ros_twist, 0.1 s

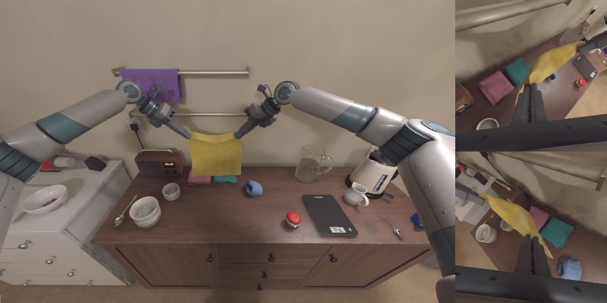R 733 -47 471, 26 58 -77, 50 -76 -41, 3. L 733 177 470, 26 -58 -77, -49 -77 41, 3. Base. Head 0 35. Camera 145 0 800, 82 0 -58, 0 -100 0

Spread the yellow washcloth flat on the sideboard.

right_twist: {linear: {x: 0.014, y: 0.005, z: -0.099}, angular: {x: 0.00, y: 0.00, z: 0.00}}
right_gripper: {position: 0.004}
left_twist: {linear: {x: 0.005, y: 0.003, z: -0.103}, angular: {x: 0.00, y: 0.00, z: 0.00}}
left_gripper: {position: 0.004}
cmd_vel: {linear: {x: 0.000, y: 0.000}, angular: {z: 0.00}}
head: {pan: 0.00, tilt: 0.00}
